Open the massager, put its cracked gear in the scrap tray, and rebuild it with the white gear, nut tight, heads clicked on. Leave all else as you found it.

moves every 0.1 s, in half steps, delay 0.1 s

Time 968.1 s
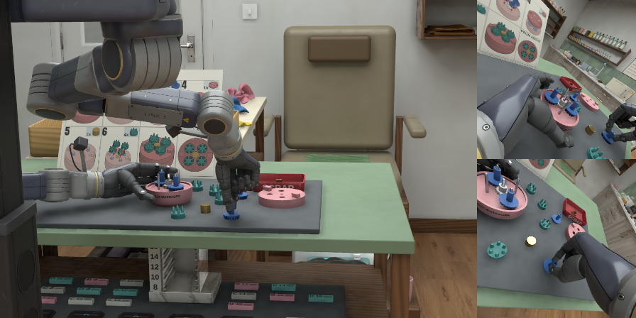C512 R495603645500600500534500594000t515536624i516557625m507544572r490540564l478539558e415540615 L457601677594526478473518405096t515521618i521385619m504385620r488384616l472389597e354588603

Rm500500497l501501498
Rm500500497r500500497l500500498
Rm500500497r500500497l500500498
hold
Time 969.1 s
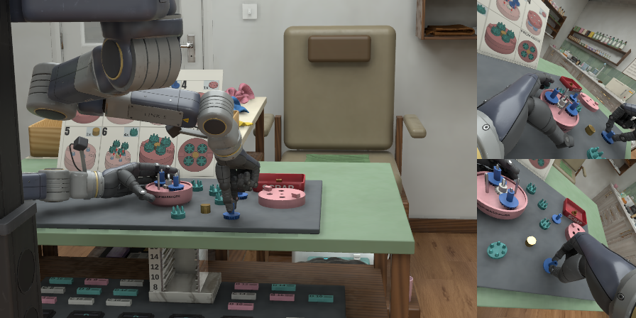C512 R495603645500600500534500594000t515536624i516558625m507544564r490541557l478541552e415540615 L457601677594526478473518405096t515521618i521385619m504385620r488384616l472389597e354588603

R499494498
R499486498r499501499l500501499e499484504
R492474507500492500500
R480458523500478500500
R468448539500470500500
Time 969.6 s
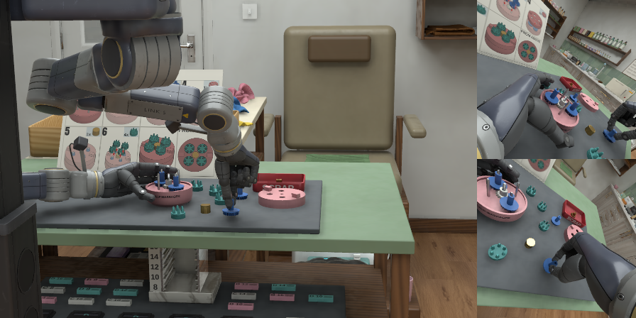C512 R495600645500600500532500595000t515536624i516558625m507545563r490542556l478542551e415538616 L457601677594526478473518405096t515521618i521385619m504385620r488384616l472389597e354588603

R457450552500466500500
R451458559500466500500e492474500
R448462563500466500500e494472502
R446466564501466502500e497476503
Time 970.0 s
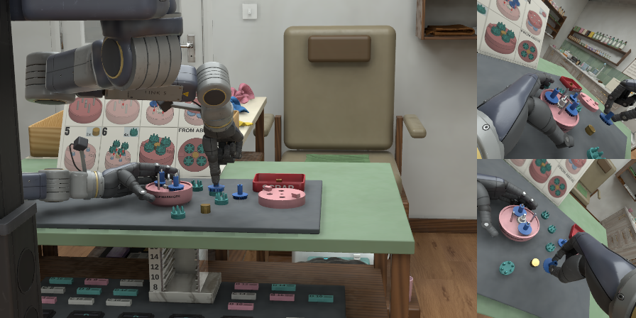C512 R486590656500600500508500600000t515537624i516558625m507545563r490542556l478542551e413533616 L457601677594526478473518405096t515521618i521385619m504385620r488384616l472389597e354588603

R444472565501466502500
R446476564500466500500
R446482564500466500500
R452492556502466501500
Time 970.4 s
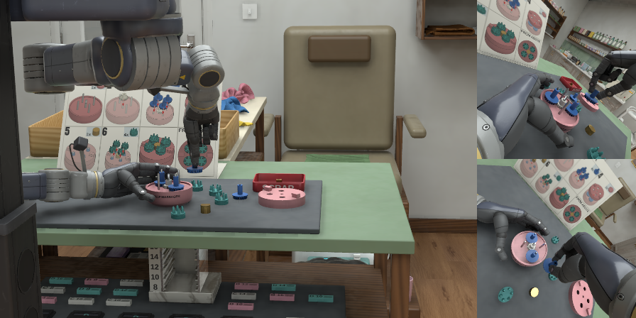C512 R474584671500600499482501598000t515537624i516558625m507545563r490542556l478542551e413529616 L457601677594526478473518405096t515521618i521385619m504385620r488384616l472389597e354588603

R466506541502466501500e520498517
R482510522501474502500
R492504507
R499500498
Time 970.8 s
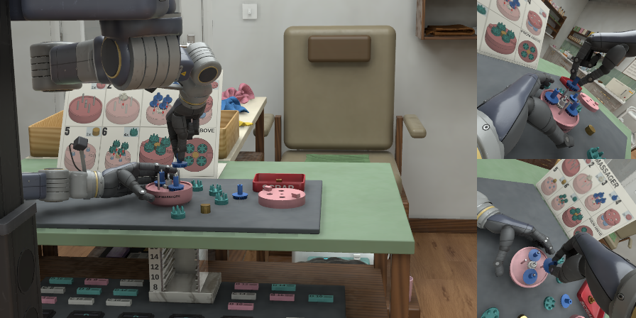C512 R466584681500600499459501591000t515537624i516558625m507545563r490542556l478542551e416529619 L457601677594526478473518405096t515521618i521385619m504385620r488384616l472389597e354588603

R499500498502500499500
R499500498
hold
R501500496502500501500
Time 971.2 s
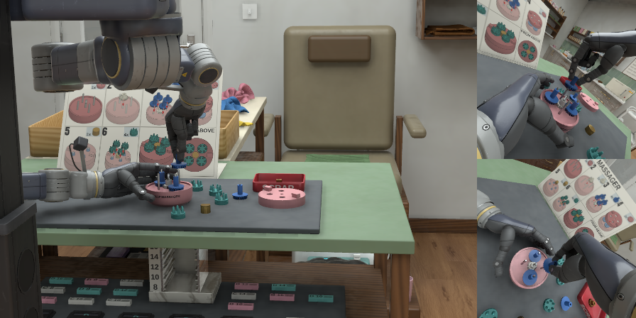C512 R466585681500600500458500591000t515537624i516558625m507545563r490542556l478542551e416529619 L457601677594526478473518405096t515521618i521385619m504385620r488384616l472389597e354588603

R499504496507500502500
R499508496509500502500
R501510496
R501514496
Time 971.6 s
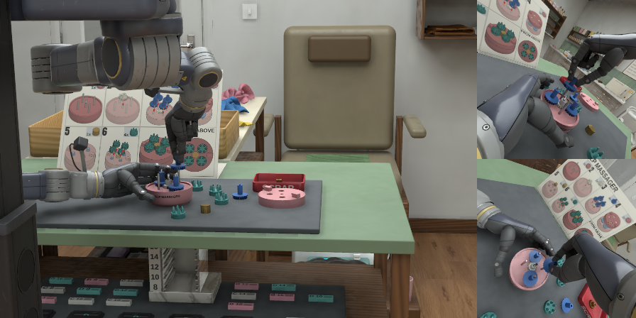C512 R466586681499600504458496591000t515537624i516558625m507545563r490542556l478542551e416530619 L457601677594526478473518405096t515521618i521385619m504385620r488384616l472389597e354588603

R499522498
R499528498
R501530498
R501524498500492500500
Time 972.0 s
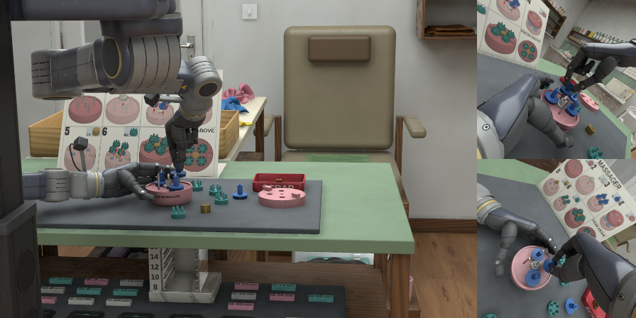C512 R466590681499600504458496591000t515537624i516558625m507545563r490542556l478542551e416533618 L457601677594526478473518405096t515521618i521385619m504385620r488384616l472389597e354588603

R501512498500476500500e524506518
R499504498500466500500e532502524
R501502498500464500500
R501502498500464500500
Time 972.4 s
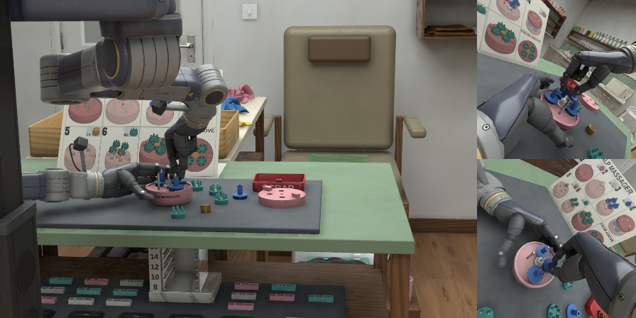C512 R466594681498600504445496583000t515537624i516558626m507545563r490542556l478542551e420535621 L457601677594526478473518405096t515521618i521385619m504385620r488384616l472389597e354588603

R501504498500464500500
R499502498500466500500
R499502498501470502500
R499502498501478502500e522500512
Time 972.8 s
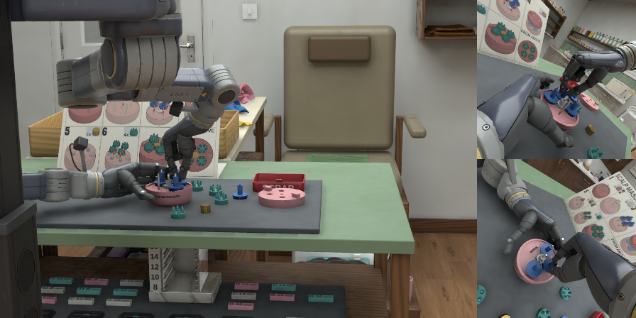C512 R466595681498600503424496565000t515537624i516558626m507545563r490542556l478542551e427538624 L457601677594526478473518405096t515521618i521385619m504385620r488384616l472389597e354588603

R501500498500490500500
hold
hold
Rt500506499i501493498r500501500
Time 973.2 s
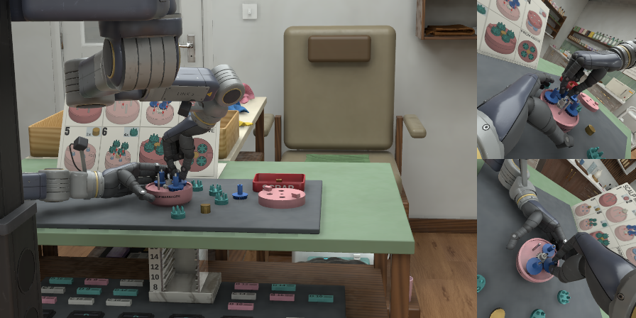C512 R466595681497600503418496557000t515537624i516558626m507545563r490542556l478542551e429538626 L457601677594526478473518405096t515521618i521385619m504385620r488384616l472389597e354588603

Rt500502499i500497499
Rt500499500i500501500r500499500
Rt500498500i500502500r500499500
Rt500497500i500503500
R499500498t500496500i499504500
Rt500494500i499506500m500498503r500499502l501498503
Ri499504500m500497505r500499506l501497505
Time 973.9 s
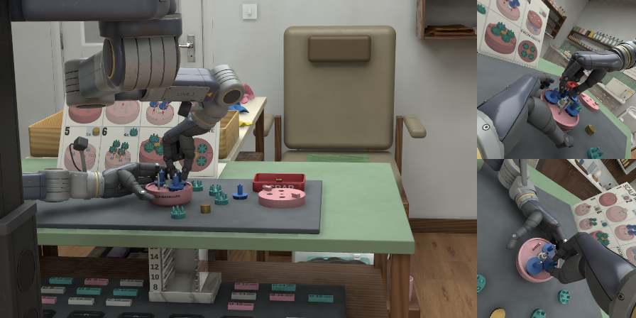C512 R466595681497600503418496558005t515533624i516561626m507545563r490542556l478542551e429538626 L457601677594526478473518405096t515521618i521385619m504385620r488384616l472389597e354588603

Rm499499507r500499505l501497505
Rl500499505
R499494498m500500504r500500505
R499472498m500500502l500500503
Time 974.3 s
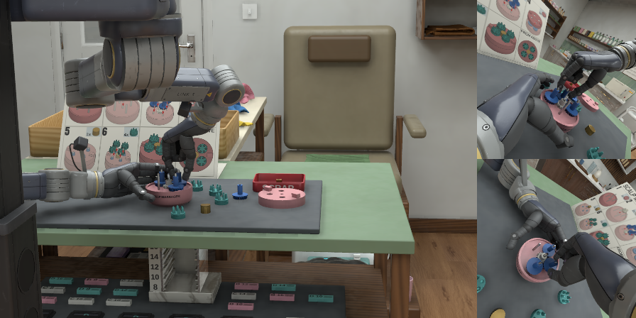C512 R466595681497600503418496558010t515529624i515566626m506543569r490540561l478539556e429538626 L457601677594526478473518405096t515521618i521385619m504385620r488384616l472389597e354588603

R501444498t500501500i500499500m500500502r500500504
R506424498500506500500m500500502e498462507
R518420499498512499500l501500501e503458510
R549444502498514499500m500501502e531472520
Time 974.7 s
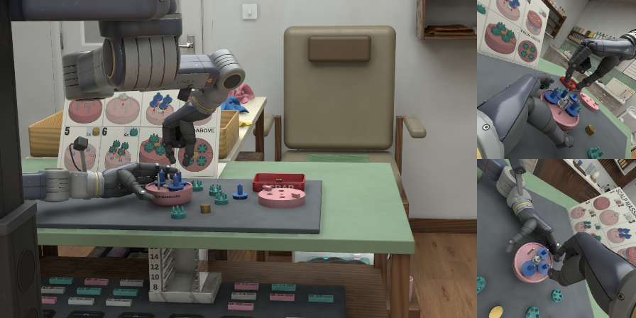C512 R466585681497600503419496559010t515529624i515565626m506543572r490540566l478539559e428533627 L457601677594526478473518405096t515521618i521385619m504385620r488384616l472389597e354588603

R581478505498514499500e559488528
R594518507498512499500e571508527
R590552507499512498500e571524521
R581570505499514498500e562528513
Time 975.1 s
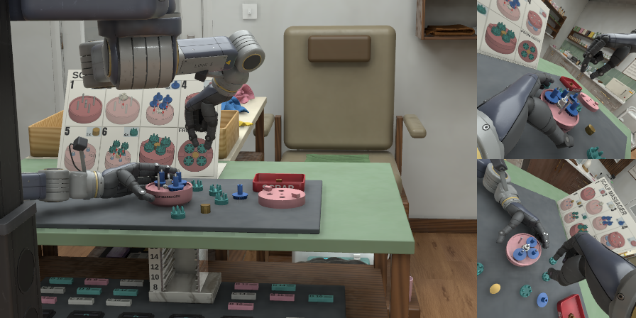C512 R481579682498600501426498567009t515530624i515565626m506543574r490540566l479539560e438530631 L457601677594526478473518405096t515521618i521385619m504385620r488384616l472389597e354588603

R572572504499514498500
R553562503499514498500
R535548500499512498500
R516526499501508498500
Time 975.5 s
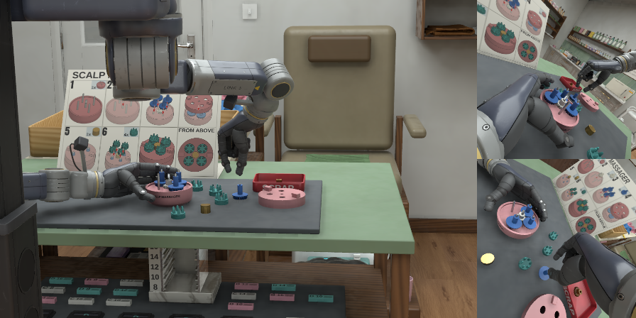C512 R497595684499600500433499574009t515530624i515565626m506543574r490540566l479539560e451536633 L457601677594526478473518405096t515521618i521385619m504385620r488384616l472389597e354588603

R504506499
hold
hold
hold
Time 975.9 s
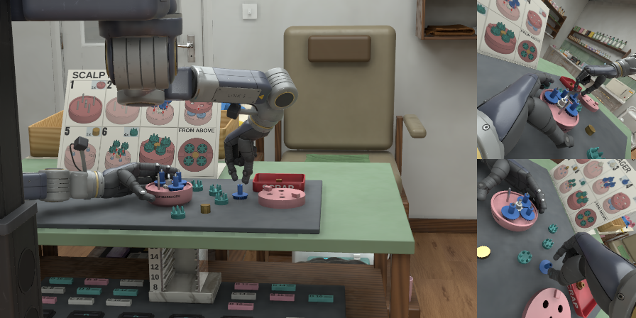C512 R500598684500600500436500577009t515530624i515565626m506543574r490540566l479539560e452538633 L457601677594526478473518405096t515521618i521385619m504385620r488384616l472389597e354588603

hold
R499510498
R498522501
R498522501498500501500
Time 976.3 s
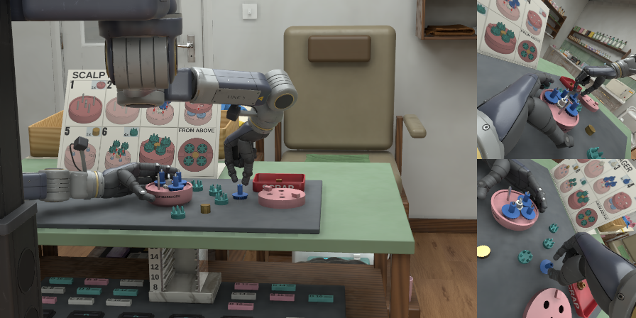C512 R500600684500600500436500577009t515530624i515565626m506543574r490540566l479539560e452539633 L457601677594526478473518405096t515521618i521385619m504385620r488384616l472389597e354588603

R499516498
R499508496
R499502498
hold
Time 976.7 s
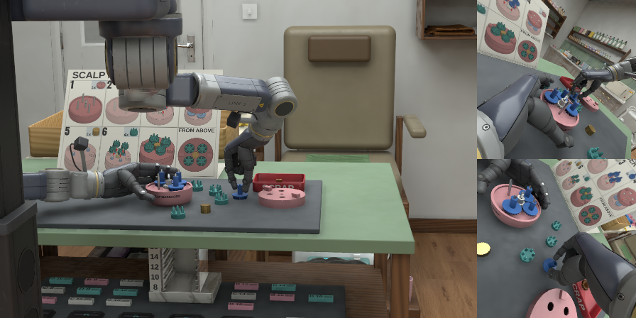C512 R500603684500600499436500577009t515530624i515565626m506543574r490540566l479539560e453541633 L457601677594526478473518405096t515521618i521385619m504385620r488384616l472389597e354588603

Rt500504500i501494500
Rt500505500i501493500
Ri501493500
Rt500504500i501493500
Rt500504500i501493500
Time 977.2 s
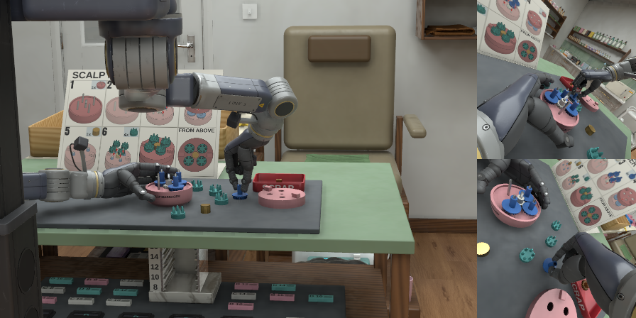C512 R500603684500600499436500577003t515534624i516559626m506543574r490540566l479539560e453541633 L457601677594526478473518405096t515521618i521385619m504385620r488384616l472389597e354588603

Rt500503499i500495498
Rt501508497i501492496m500500498r500500497l500500498
Rt501509497i501492496m500500497
Rt501511497i501491497m500500497r500500497l501500497
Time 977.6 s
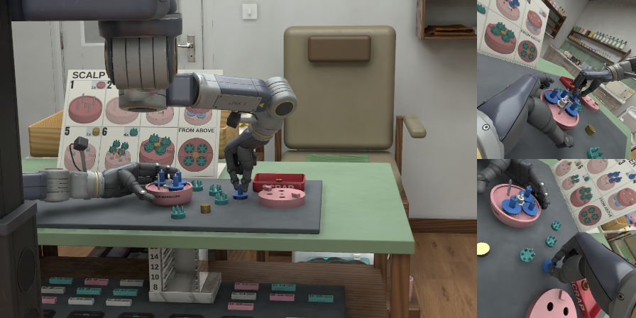C512 R500603684500600499436500577001t515534625i516556626m506544574r490540566l479539559e453541633 L457601677594526478473518405096t515521618i521385619m504385620r488384616l472389597e354588603

Rm500500497r500500497l501501497
Rm500500497r500500497
Ri502490497m500500497r500500497l500500498
Rm500500497r500500497l500500498
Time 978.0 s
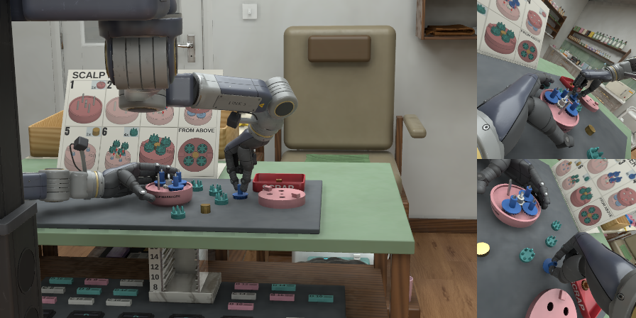C512 R500603684500600499436500577000t514535624i516556626m506544570r490540562l479540556e453541633 L457601677594526478473518405096t515521618i521385619m504385620r488384616l472389597e354588603

R499496496
R499490496m500500497r500501497l500501498
R495480497
R482462495500504500500e475478501
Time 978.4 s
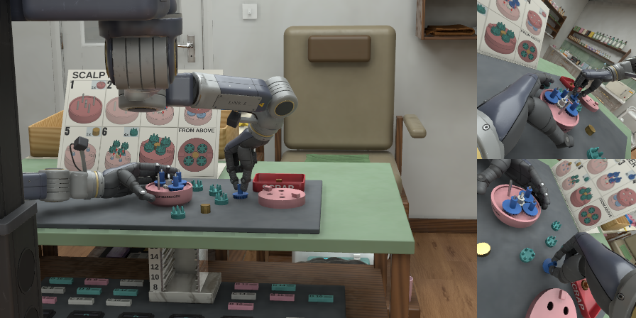C512 R500602684500600499436500577000t514535624i517556626m507544567r490540559l479540553e453540633 L457601677594526478473518405096t515521618i521385619m504385620r488384616l472389597e354588603

R464444490500510500500t503509498m500501498r500501499l500501498e452468500
R443442484500512500500e431472491
R429450479499512498500e421482482
R422458477499510498500t502509497m500500499r499501499e415480473
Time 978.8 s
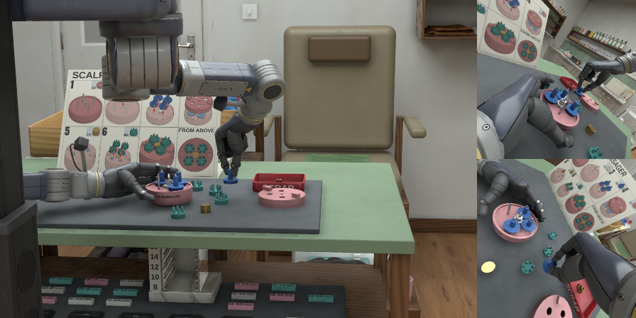C512 R492592682500600500440500580000t515535625i517556626m507545564r490542557l478541551e443535632 L457601677594526478473518405096t515521618i521385619m504385620r488384616l472389597e354588603

R418464478500510500500
R416470477500512500500
R416474477500512500500
R415482475498510501500e423490446
